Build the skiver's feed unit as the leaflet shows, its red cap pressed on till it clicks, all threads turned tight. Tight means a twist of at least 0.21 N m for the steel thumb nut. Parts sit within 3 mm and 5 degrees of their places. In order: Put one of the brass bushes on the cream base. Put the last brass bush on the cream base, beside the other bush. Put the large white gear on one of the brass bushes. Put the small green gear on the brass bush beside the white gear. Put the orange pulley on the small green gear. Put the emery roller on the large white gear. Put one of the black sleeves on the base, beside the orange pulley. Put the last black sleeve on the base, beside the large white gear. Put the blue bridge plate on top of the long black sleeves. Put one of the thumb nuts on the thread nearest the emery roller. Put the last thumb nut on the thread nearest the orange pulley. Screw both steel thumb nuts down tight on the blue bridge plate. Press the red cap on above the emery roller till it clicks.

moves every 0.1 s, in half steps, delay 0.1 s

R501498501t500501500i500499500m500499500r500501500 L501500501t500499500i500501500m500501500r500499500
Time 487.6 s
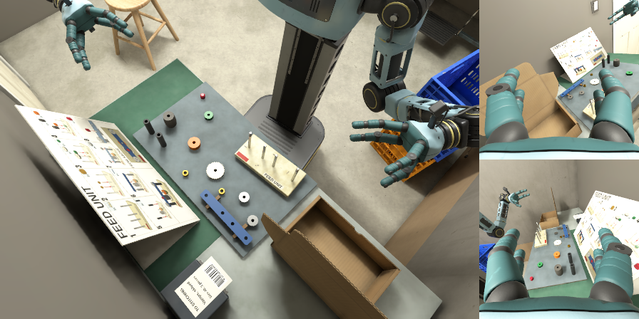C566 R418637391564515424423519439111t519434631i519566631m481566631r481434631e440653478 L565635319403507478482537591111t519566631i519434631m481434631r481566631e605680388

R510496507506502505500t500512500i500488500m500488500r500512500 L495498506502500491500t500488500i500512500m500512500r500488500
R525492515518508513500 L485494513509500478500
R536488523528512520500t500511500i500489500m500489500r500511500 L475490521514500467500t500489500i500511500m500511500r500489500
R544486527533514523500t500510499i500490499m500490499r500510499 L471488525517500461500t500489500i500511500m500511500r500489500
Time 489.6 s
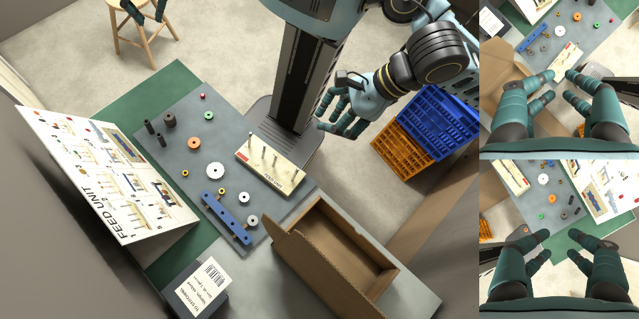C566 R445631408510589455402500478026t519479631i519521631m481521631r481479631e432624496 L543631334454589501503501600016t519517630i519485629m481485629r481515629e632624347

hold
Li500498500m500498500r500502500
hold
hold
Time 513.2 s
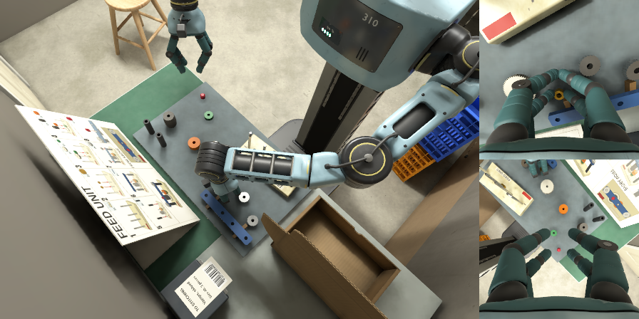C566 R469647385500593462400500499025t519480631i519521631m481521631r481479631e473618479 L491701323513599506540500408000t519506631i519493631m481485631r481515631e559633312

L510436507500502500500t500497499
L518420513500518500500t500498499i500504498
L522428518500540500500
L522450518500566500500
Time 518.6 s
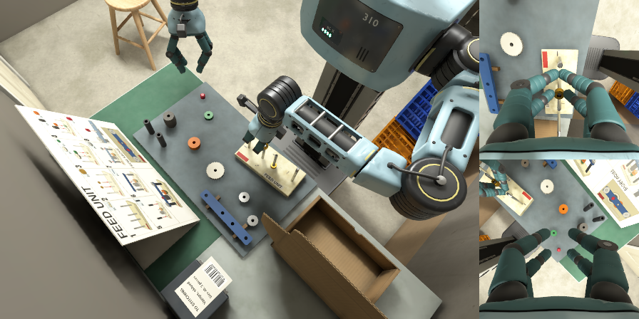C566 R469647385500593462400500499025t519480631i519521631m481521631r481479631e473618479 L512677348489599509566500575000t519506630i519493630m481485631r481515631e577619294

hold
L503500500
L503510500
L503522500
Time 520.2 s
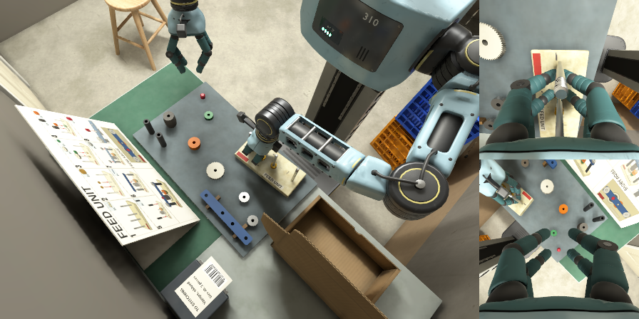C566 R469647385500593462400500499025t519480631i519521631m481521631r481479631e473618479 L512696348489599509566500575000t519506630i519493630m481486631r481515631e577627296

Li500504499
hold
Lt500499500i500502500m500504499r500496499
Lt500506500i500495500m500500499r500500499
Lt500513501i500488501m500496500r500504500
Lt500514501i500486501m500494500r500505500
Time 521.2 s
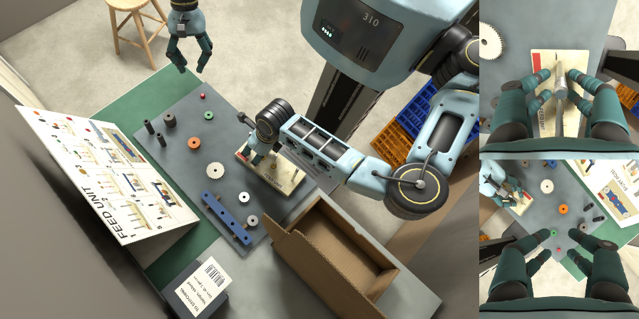C566 R469647385500593462400500499025t519480631i519521631m481521631r481479631e473618479 L512696348489599509566500575026t519521631i519479632m481479631r481521631e577627296

hold
Lt500499500
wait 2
L503470500t500512499i500488500m500488500r500512500
L501436499t500517499i500483500m500483500r500517500
L499400499t500515500
L494384497i500491500
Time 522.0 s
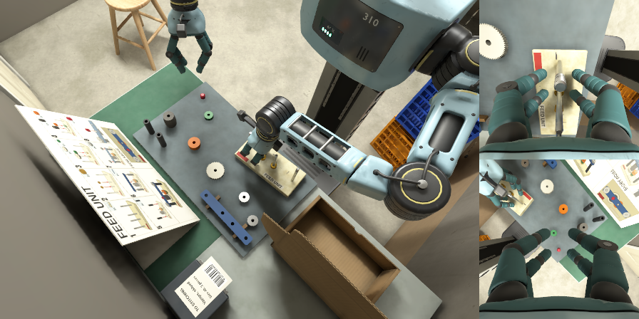C566 R469647385501593462400500499025t519480631i519521631m481521631r481479631e473618479 L512693348489599509566500575042t519530631i519471631m481472631r481528631e577625296

L479390494500496500500
L460410487501492501500
L434450480504480504500
L415488474506468505500
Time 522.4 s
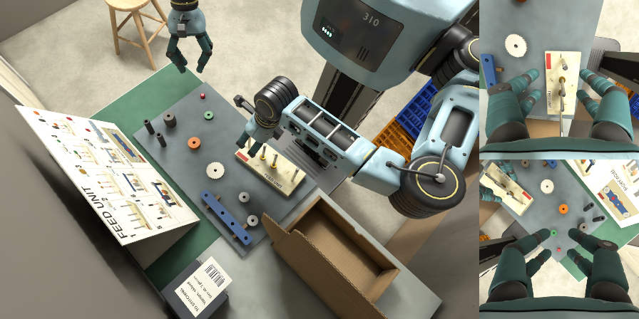C566 R469647385500593462400500499025t519480631i519521631m481521631r481479631e473618479 L509675347489599509564501577058t519537631i519463631m481463631r481537631e576617295

L400522470506460508500
L394542467505460510500
L401556469505460513500
L414560472503462511500
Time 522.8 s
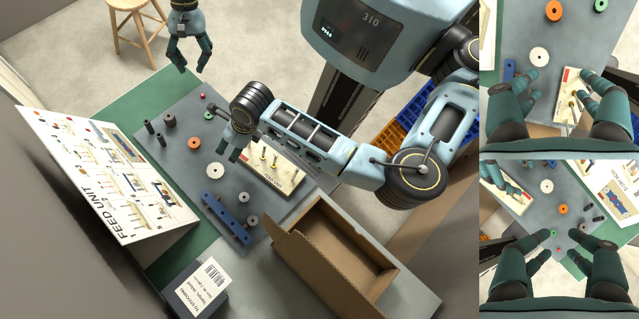C566 R469647385500593462400500499025t519480631i519521631m481521631r481479631e473618479 L491677342483598510546499589058t519537631i519463631m481463631r481537631e567620301

L433566479502472510500
L451570485
L470576488
L484574494
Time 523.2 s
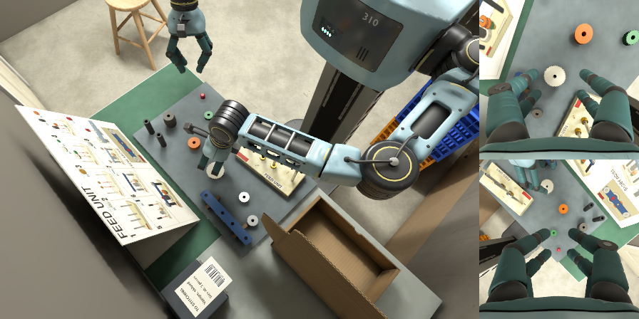C566 R469647385500593462400500499025t519480631i519521631m481521631r481479631e473618479 L480687339478597508533499594058t519537631i519463631m481463631r481537631e563625306

L496556496
hold
hold
hold
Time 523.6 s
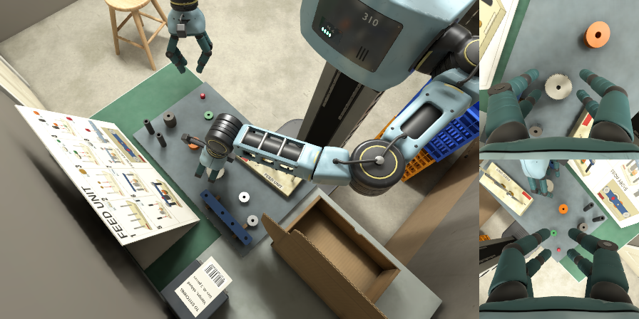C566 R469647385500593462400500499025t519480631i519521631m481521631r481479631e473618479 L478696338478597508533500594058t519537631i519463631m481463631r481537631e562629308

hold
L497502500
L494508500
L494514500
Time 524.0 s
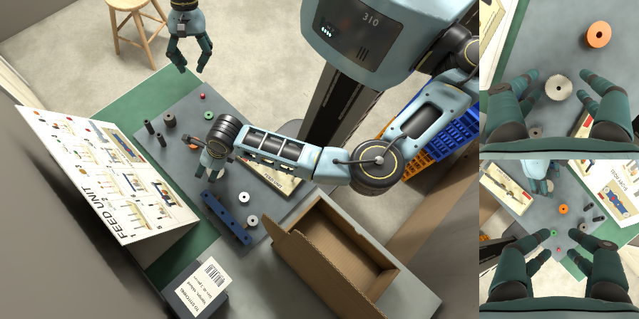C566 R469647385500593462400500499025t519480631i519521631m481521631r481479631e473618479 L478696338477597508533500594058t519537631i519463631m481463631r481537631e562629308

L497518500
L501522501
L503522500
hold
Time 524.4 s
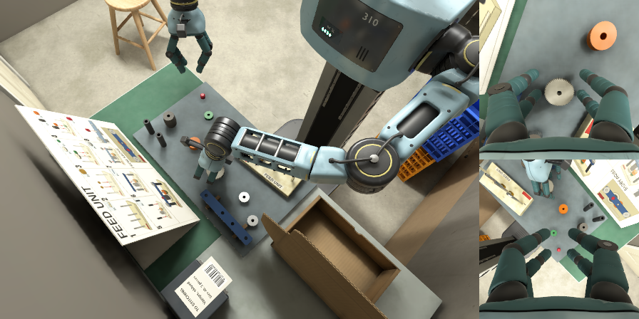C566 R469647385500593462400500499025t519480631i519521631m481521631r481479631e473618479 L477699338477597508533500594058t519537631i519463631m481463631r481537631e561630309

hold
hold
hold
Lm500507500r500491500
Lm500509500
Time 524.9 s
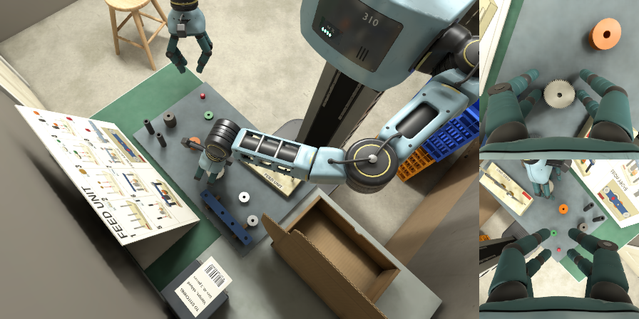C566 R469647385500593462400500499025t519480631i519521631m481521631r481479631e473618479 L477701338477597508533500594058t519537631i519463631m481463631r481537631e561631310

L503500500
Lr500496500
Lm500507500r500494500
Lm500510499r500491500
Lm500513499r500489500
Lm500515498r500487499
Lm500516497r500484497
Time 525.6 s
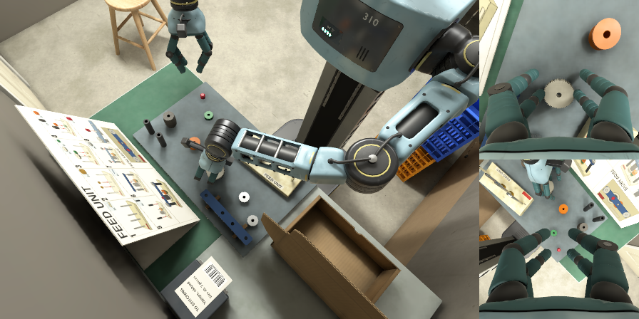C566 R469647385500593462400500499025t519480631i519521631m481521631r481479631e473618479 L477701338477597508533500594058t519537631i519463631m481470632r481531632e561631310

Lm500517496r500483496
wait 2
L503470500
L506438500501498501500
L514402502
L527384503
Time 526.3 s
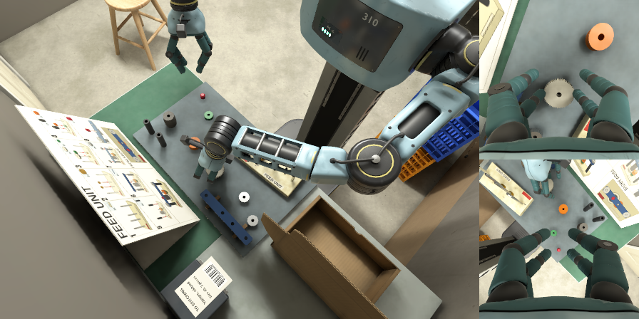C566 R469647385501593462400500499025t519480631i519521631m481521631r481479631e473618479 L477695338477597508532500595058t519537631i519463631m481470632r481530632e561629309

L553384508
L580394511
L604416514
L621436516
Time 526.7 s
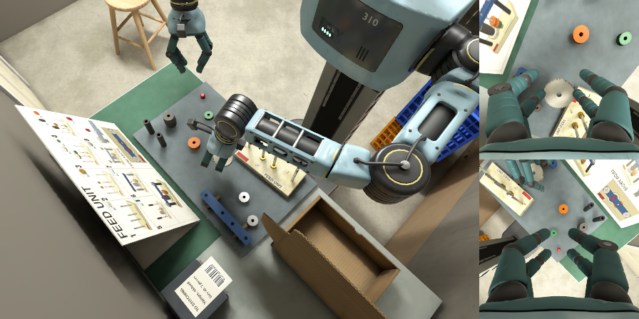C566 R469647385501593462400500499025t519480631i519521631m481521631r481479631e473618479 L486678339476597508532500595058t519537631i519463631m481470632r481530632e566621302

L631452517
L632462519
L622474518
L607488517
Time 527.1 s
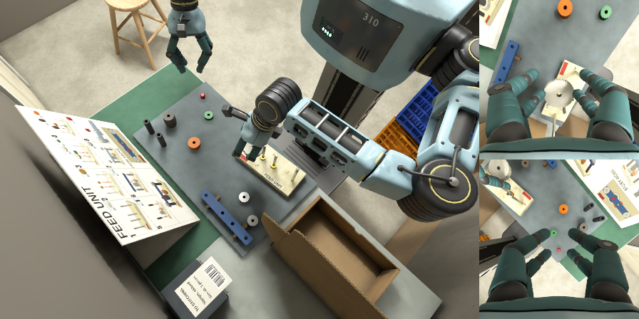C566 R469647385501593462400500499025t519480631i519521631m481521631r481479631e473617479 L508669343476597508532500595058t519537631i519463631m481470632r481530632e582616292

L578514510
L551536506e528508490
L527536503
hold
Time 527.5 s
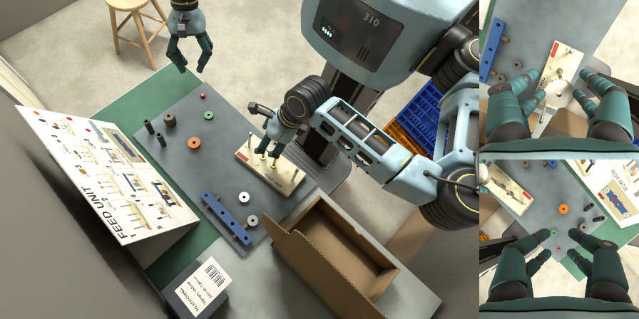C566 R469647385500593462400500499025t519480631i519521631m481521631r481479631e473618479 L518673344476597508532500595058t519537631i519463631m481470632r481530632e589617289

hold
hold
hold
L503500500
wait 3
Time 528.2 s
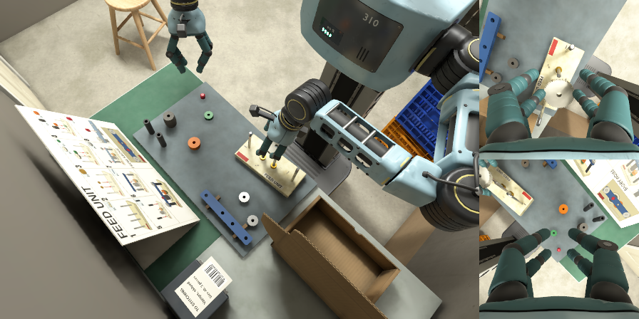C566 R469647385500593462400500499025t519480631i519521631m481521631r481479631e473618479 L519674344477597508532500595058t519537631i519463631m481470632r481530632e589617289

L486498506
L471498511
L462500514
L468502511
L479502508
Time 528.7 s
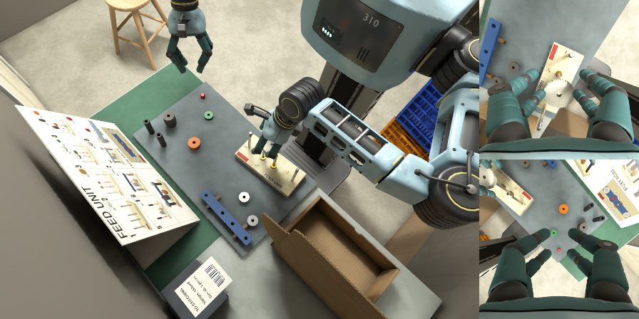C566 R469647385500593462400500499025t519480631i519521631m481521631r481479631e473618479 L514674346477597508532499595058t519537631i519463631m481470632r481530632e584617291

L492504503
L499506501
L503510500
L503512500
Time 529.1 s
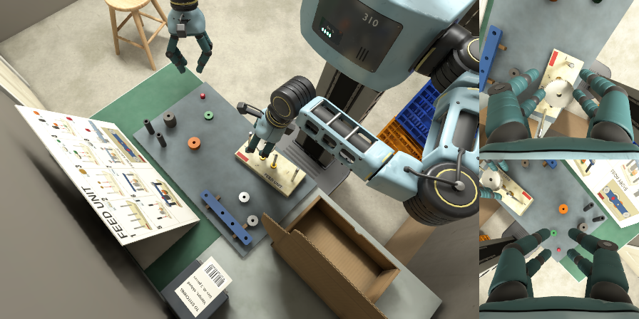C566 R469647385500593462400500499025t519480631i519521631m481521631r481479631e473618479 L512674347477597508532500595058t519537631i519463631m481470632r481530632e582618292

L503514500
hold
hold
L503500500
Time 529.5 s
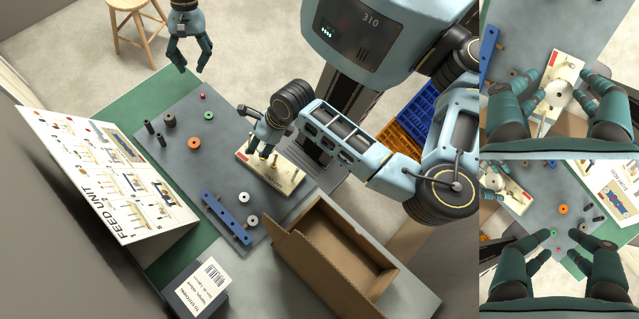C566 R469647385500593462400500499025t519480631i519521631m481521631r481479631e473618479 L512677347477597508532500595058t519537631i519463631m481470632r481530632e582619292

hold
hold
L503512500
L503526500
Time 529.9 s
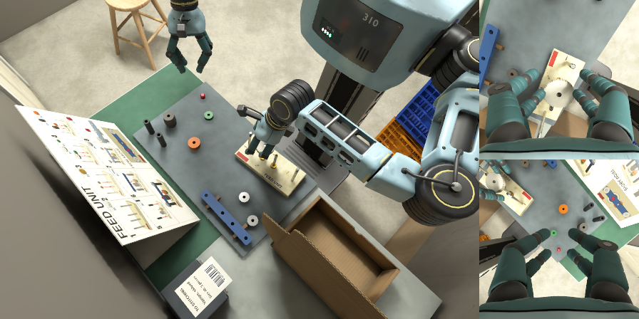C566 R469647385500593462400500499025t519480631i519521631m481521631r481479631e473618479 L512677347477597508532500595058t519537631i519463631m481470632r481530632e582619292

L503542500
L503550500
L503556500
L503556500
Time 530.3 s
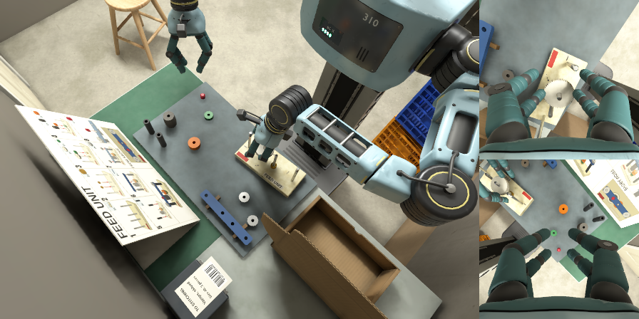C566 R469647385500593462400500499025t519480631i519521631m481521631r481479631e473618479 L512682347477597508532499595058t519537631i519463631m481470632r481530632e582622292

L503552500
L503544500
L503528500
L503514500
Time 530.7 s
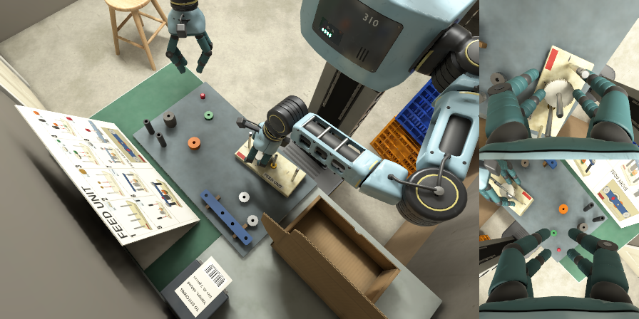C566 R469647385500593462400500499025t519480631i519521631m481521631r481479631e473618479 L512691347477597508532499595058t519537631i519463631m481470632r481530632e582626293

hold
hold
hold
Lm500492500r500509500
